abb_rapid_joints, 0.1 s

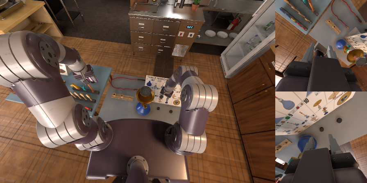R joints 5 46 56 60 0 19 25, 439 -225 209, -1 0 -100, -51 -86 1, 50. L joints 22 0 24 113 1 35 -1, 376 314 533, 14 4 -99, 37 -93 1, 46. Torso joints 913. Base. Camera 9 3 1071, 49 2 -87, 4 -100 0
T_ROB_R: MoveAbsJ [5.4,46.1,55.8,59.5,-0.3,19.1,25.3], vmax, fine, tool0;
T_ROB_R: g_MoveTo 50.2;
T_ROB_L: MoveAbsJ [22.2,-0.4,23.7,112.9,1.1,35.5,-1.3], vmax, fine, tool0;
T_ROB_L: g_MoveTo 45.6;
Set_torso [912.5];
Set_base [0.0,0.0,0.0];

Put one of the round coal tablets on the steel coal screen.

T_ROB_R: MoveAbsJ [4.4,57.4,54.1,52.5,-0.5,16.0,26.6], vmax, fine, tool0;
T_ROB_L: g_MoveTo 46.2;
